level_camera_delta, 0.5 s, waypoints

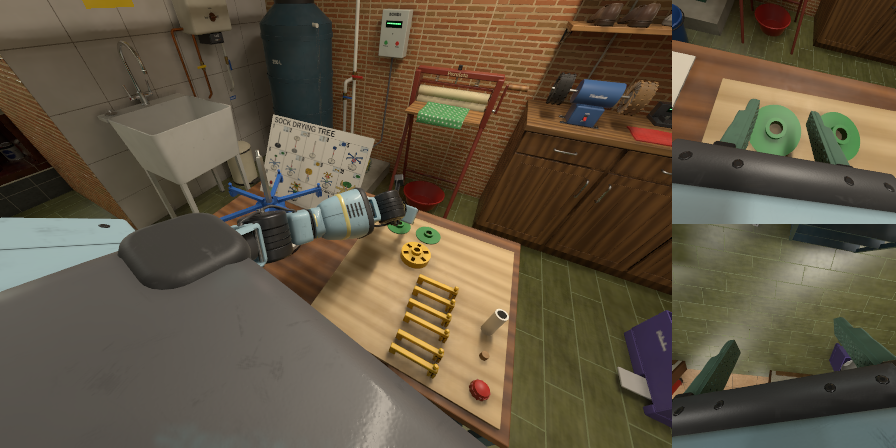R 517 227 -85, 0 100 1, 15 -1 99, 110. L 220 529 612, 42 64 64, 84 -1 -54, 56. Base. Head 39 44. Camera 1424, 0 69 72, 100 0 0

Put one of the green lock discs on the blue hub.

R500500500 L498546502501499500500 B500500500 E500500
